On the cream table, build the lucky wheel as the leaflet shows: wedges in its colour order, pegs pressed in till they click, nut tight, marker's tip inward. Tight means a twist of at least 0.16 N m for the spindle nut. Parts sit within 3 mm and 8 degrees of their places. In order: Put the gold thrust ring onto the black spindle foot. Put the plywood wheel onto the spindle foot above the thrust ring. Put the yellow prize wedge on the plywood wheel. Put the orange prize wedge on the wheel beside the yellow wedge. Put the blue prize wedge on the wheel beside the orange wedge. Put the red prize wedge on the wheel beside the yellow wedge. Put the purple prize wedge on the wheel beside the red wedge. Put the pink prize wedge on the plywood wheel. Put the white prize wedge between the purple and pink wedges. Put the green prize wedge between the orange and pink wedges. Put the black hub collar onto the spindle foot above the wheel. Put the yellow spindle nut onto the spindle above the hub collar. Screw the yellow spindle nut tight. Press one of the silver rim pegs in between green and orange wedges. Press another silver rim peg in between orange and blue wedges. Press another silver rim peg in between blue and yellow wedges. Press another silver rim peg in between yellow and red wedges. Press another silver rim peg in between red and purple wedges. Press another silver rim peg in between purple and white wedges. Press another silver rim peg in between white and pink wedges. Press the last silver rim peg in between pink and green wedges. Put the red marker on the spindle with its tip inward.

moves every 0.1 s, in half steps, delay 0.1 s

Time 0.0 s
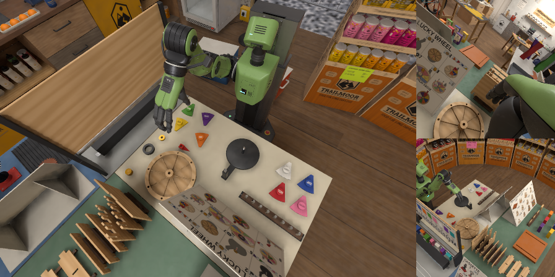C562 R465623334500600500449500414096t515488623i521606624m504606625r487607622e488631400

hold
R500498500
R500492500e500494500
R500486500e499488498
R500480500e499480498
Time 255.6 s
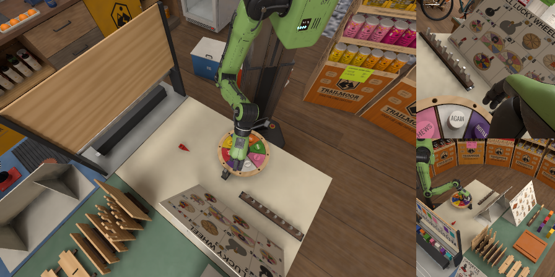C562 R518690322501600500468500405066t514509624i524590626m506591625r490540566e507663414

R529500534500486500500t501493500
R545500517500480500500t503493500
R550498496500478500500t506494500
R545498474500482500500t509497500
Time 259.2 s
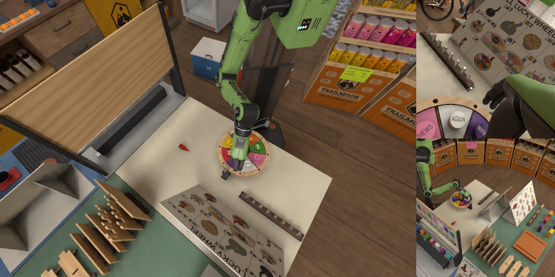C562 R519690322500600500469500405065t521510625i524590626m506591625r490540566e507663414

R527502540500486500500t494490499
R545500527500480500500t499487500
R539498534500482500500t504489500
R524494545500490500500t508494500
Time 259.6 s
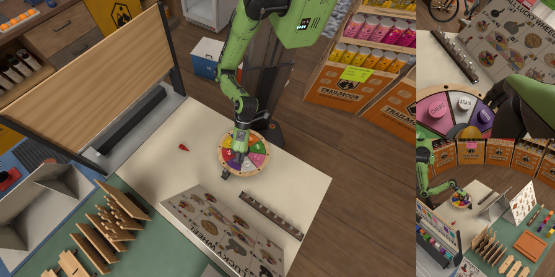C562 R522690330500600500476500403070t506505623i524590626m506591625r490540566e509664422

R510496533t505499500
R503500513500498500500t503502501
hold
Rt501502500
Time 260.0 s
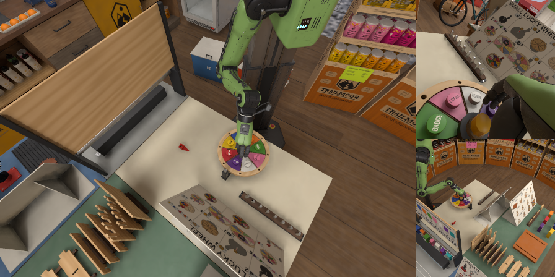C562 R526689336500600499481500402074t514501624i524590626m506591625r490540566e510664428

hold
Rt500501500
R500498502
hold
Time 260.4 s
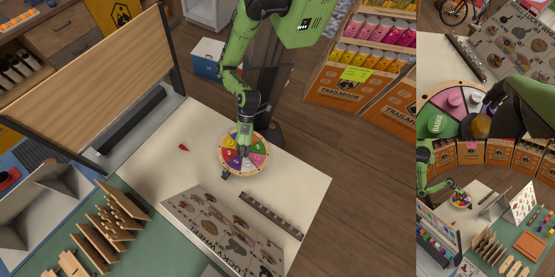C562 R526690336500600500481500402072t515503624i524590626m506591625r490540566e510664428

hold
hold
R502504482
R505506464
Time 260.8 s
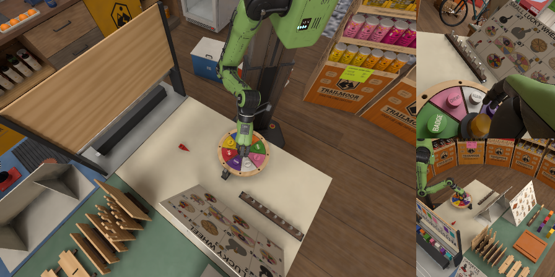C562 R526689336500600500481500402072t515503624i524590626m506591625r490540566e510664428

R513504454502496500500
R522502454502492500500
R511500453500496500500
R494498455498504500500
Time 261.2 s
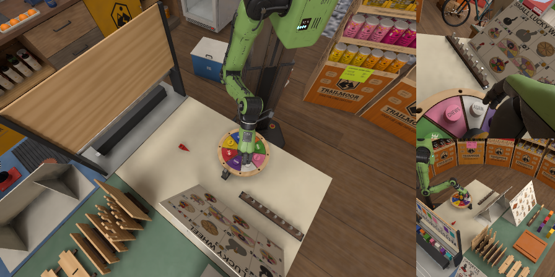C562 R528691327500600501484501401075t515500624i524590626m506591625r490540566e515666419

R470500464498514500500t498505500
R451500480500520500500t496506500
R448502504500520500500t494505500
R454502528500516500500t492501500
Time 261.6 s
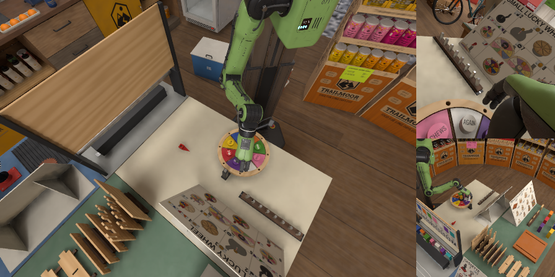C562 R524690320500600500475500403071t521505624i524590626m506591625r490540566e512665412

R477500544t495498500
R503500548500498500500t496495500
R528500538500488500500t500493500
R547500520500480500500t503492500
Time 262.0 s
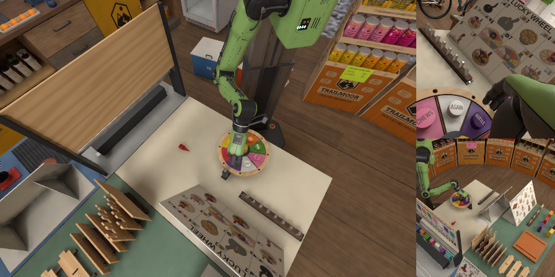C562 R518690327500600500469500405066t510509624i524590626m506591625r490540566e506663419

R552500496500478500500t505494500
R545498474500482500500t507498500
R523500458t506502500
R499500454500502500500t505505500
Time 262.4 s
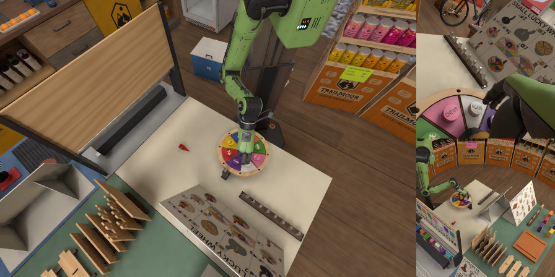C562 R528690328500600500483500401078t512497624i524590626m506591625r490540566e514665419

R472500464500512500500t501506500
R451500480500520500500t498505500
R447502506500522500500t495504501
R456502528500518500500t493501500
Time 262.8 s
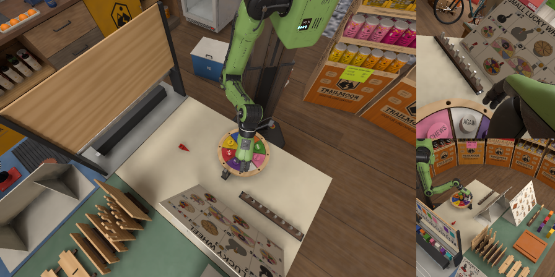C562 R523690320500600501476501403071t522504624i524590626m506591625r490540566e512665412

R477502544t493498500
R500502549500498500500t493493500
R527502542500486500500t497489500
R546502523500478500500t502488500
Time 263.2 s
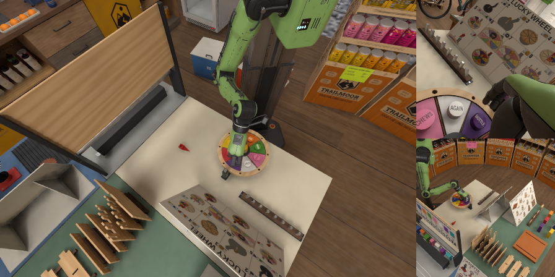C562 R518690327500600500469500405063t511512624i524590626m506591625r490540566e506663419

R552500496500478500500t505491500
R547498474500482500500t507496500
R524500461500492500500t506500500
R496502456500504500500t505504500
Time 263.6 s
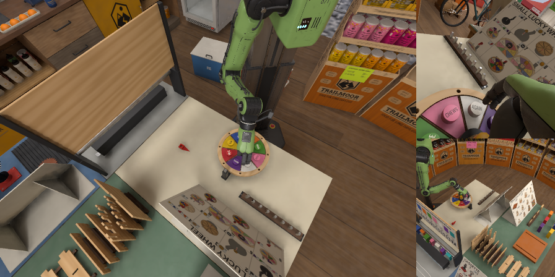C562 R528690327500600500484500401079t512496624i524590626m506591625r490540566e514665419

R471502466500514500500t501506500
R453500482500520500500t498506500
R449500506500520500500t494504500
R454502528500518500500t491503501
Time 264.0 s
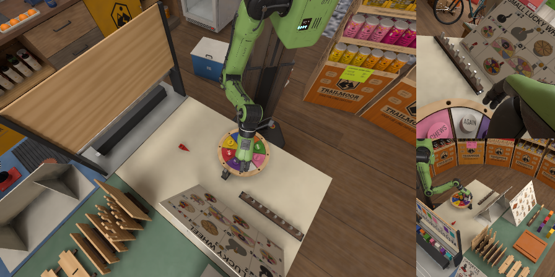C562 R524691320500600500476500403073t524502624i524590626m506591625r490540566e512665412

R475504545t490499500
R500504551500498500500t492494500
R529502542500486500500t495490499
R548500522500478502500t500490500
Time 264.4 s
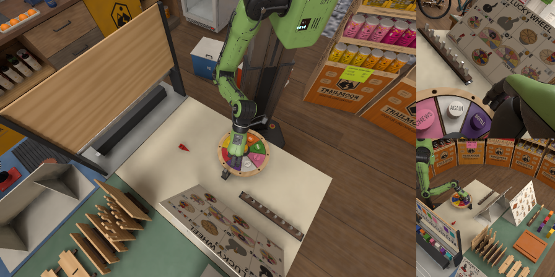C562 R518691327501600500469500405064t511511624i524590626m506591625r490540566e506663419

R552500496500478500500t504492500
R545500476500482500500t507496500
R522500460500492500500t507501501
R499500454500502500500t506505501
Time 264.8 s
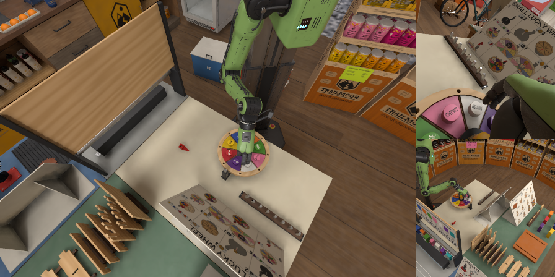C562 R528691327500600500484500401079t511496623i524590626m506591625r490540566e514665420

R472500462500514500500t502507501
R451500480500520500500t498509501
R447502506500520500500t494508500
R454502528500518500500t491505500
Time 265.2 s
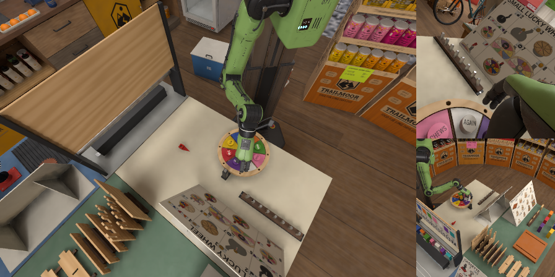C562 R524690320500600500476500403074t524501624i524590626m506591625r490540566e512665412

R476502546t491500499
R500502549502498500500t494495499
R527502540502486500500t497491500
R545498527500480500500t501491500
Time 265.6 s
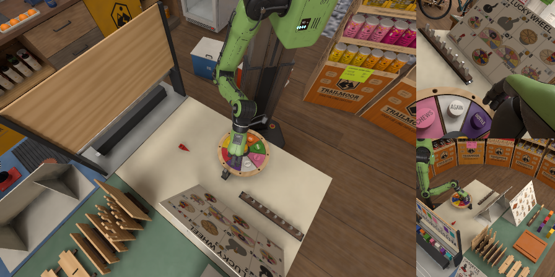C562 R518691327500600500469500405064t511511624i524590626m506591625r490540566e506663419

R540494532500484500500t504493500
R523492543500490500500t506496500
R508496533t504500500
hold
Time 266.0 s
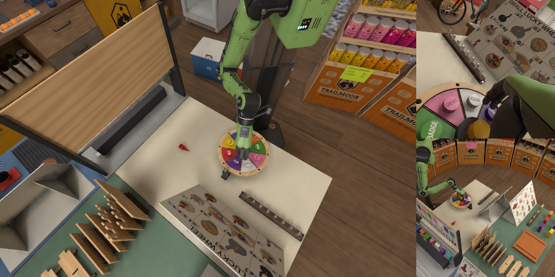C562 R525690334500600500481500402074t513501624i524590626m506591625r490540566e510664426

R501500502t501502500
hold
R502500500500498502500t500506501i500497500m500496500
R501502502499490506500t500507501i500496500m500495500
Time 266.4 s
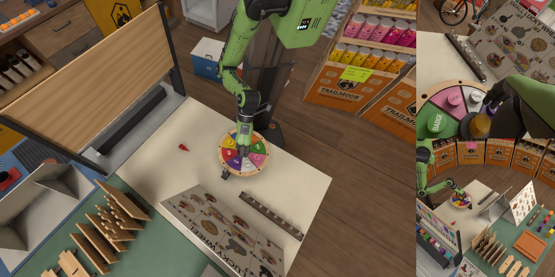C562 R526690336500600500481500402073t515502624i524590626m506591625r490540566e510664428

R503504503498482510500t500506500i500496500m500495500
R503504503499478514500t500504500i500496500m500495500
R504502501499476514500t500503500i500496500m500495500
R506502501497478514500t500504500i500496500m500495500
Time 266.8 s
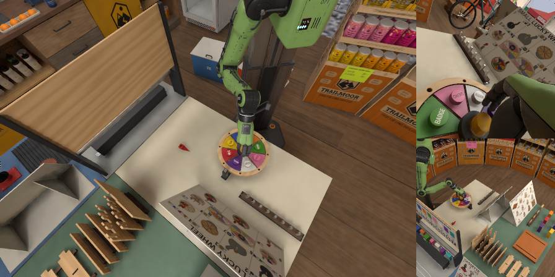C562 R526690337494600499493498400060t515510624i524586626m506585625r490540566e510664429

R503504503497478514500t500504500i500496500m500495500
R503504503497478514500t500504500i500495500m500495500
R503502503497478514500t500504500i500495500m500495500
R503502503496478516500t500504500i500495500m500495500
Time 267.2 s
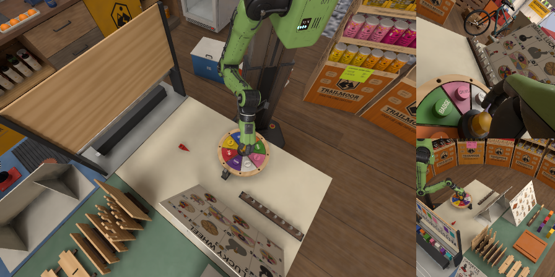C562 R526691337483598494512496401048t515515624i524579626m506577625r490540566e512664432

R502502500496478516500t500504500i500494500m500495500
R502502500496478516500t500504500i500494500m500495500
R504502501496480516500t500504500i500494500m500495500
R504500501497480514500t500504500i500494500m500495500
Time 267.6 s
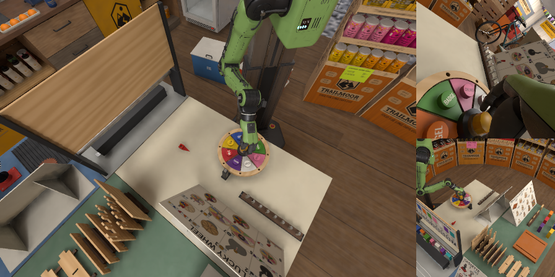C562 R526691337474596489527496404038t515519625i524573626m506572625r490540566e513663433

R502500500496480516500t500505500i500494500m501500500
R501500502496480516500t500505500i500494500
R501500502496480516500t500505500i500499500
R502500500496480516500t500505500m500501500
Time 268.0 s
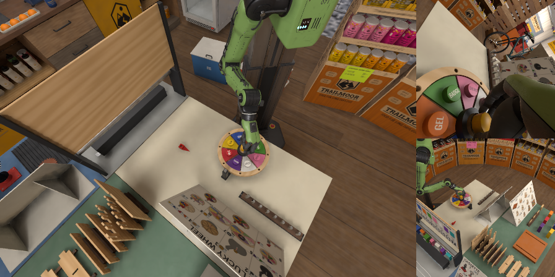C562 R526691337465592482542497409029t515524625i524567626m507570625r490540566e514663435

R502500500496480516500t500501500i500496499m500499500
Rt500513496i499490497m499493498r500500499
R502500500499496504500t501525491i498484495m499487495r500500497
Rt501522493i498486496m499491497
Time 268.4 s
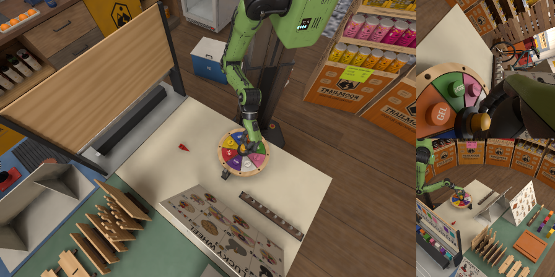C562 R526691336459588475553500415026t516526625i524566626m507569625r490540566e515663437

Rt501523493i498486496m500492497r500500497
Rt501526491i498484495m500490496r500500497
R500500498500504498500t502529489i497483494m500488495
R499498498505518487500t502532487i497481494m499487495r500500497
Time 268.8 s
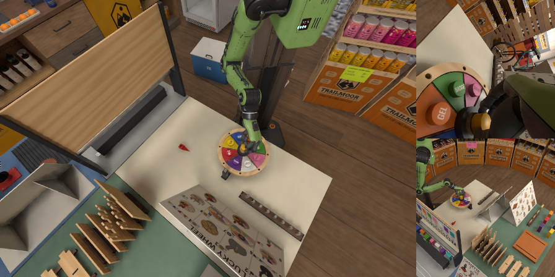C562 R526691336459588475553500415024t516527624i524565626m506568624r490540561e515663437

R499496496512534476500t502534486i497481493m499486495
R498496493513542470500t503533486r500501497
R495496495511546470500
R493496494508550469500
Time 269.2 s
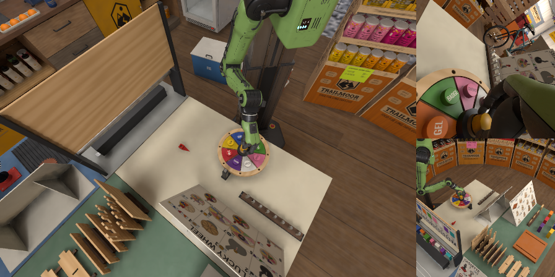C562 R526691336471595490530500405023t513528624i525564625m506567624r490541558e514664432

R493496496506552466500t507533486r500501498
R493496496502552467500
R492496498500552467500
R492496500496552466500t511533486r500501500
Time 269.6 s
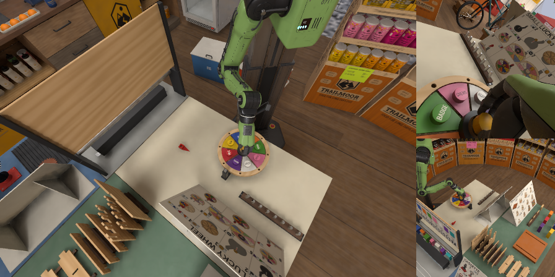C562 R526691336494600500493500400021t509529624i525563625m506567624r490542556e512664428

R492496500494550468500
R491496502489544469500t514532487
R493496504487540468500
R495498505485536470500t515532486i495482493
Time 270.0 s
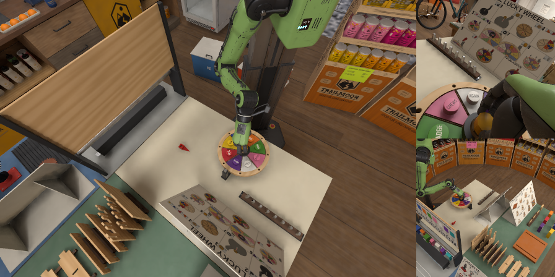C562 R526691336516598493459500409021t508530623i526564625m506568624r490543556e507662431

R495498505484528471500
R495496503490518483500t517531487i495480492
R496496501496508493500
Rt520531487i495478491m500485494
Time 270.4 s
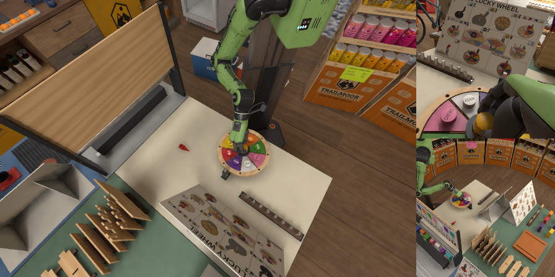C562 R526691336529594481445500417020t507531623i526565626m506568624r490543556e503660437

hold
Rt515524491i496483494m500488496
Rt506508498i498494498m500496499
Rt500499500i500501500m500501500
Rt500498500i499502500m499502500
Rt501498500i500503500m499503500
